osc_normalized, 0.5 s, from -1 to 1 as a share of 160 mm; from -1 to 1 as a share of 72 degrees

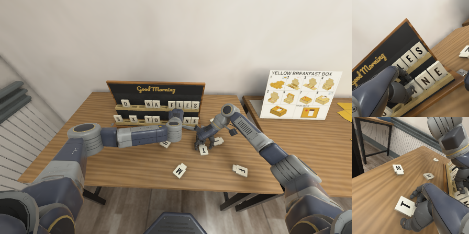R 466 -128 815, -24 -4 -97, -14 99 0, 38, tips 15 11 124, 15 83 125, 6 43 74, -10 40 66, -21 39 59. L 606 6 873, 42 0 -91, -91 4 -41, 4, tips 18 -50 120, 22 -69 126, 4 -69 126, -10 -40 67, -21 -39 59. Base. Camera 114 3 1419, 69 3 -72, 4 -100 0

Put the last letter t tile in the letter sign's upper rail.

[0.001, 0.002, -0.003, 0.000, 0.000, 0.000, 0.84, 0.007, 0.118, -0.017, 0.013, -0.118, -0.018, 0.000, 0.000, -0.019, 0.000, 0.000, -0.018, -0.002, 0.000, -0.013, 0.000, -0.001, 0.081, 0.000, 0.000, 0.000, 0.62, -0.002, 0.127, 0.043, 0.004, -0.093, 0.013, -0.001, -0.071, 0.010, 0.000, 0.000, 0.000, 0.000, 0.000, 0.000, 0.000, 0.000, 0.000]
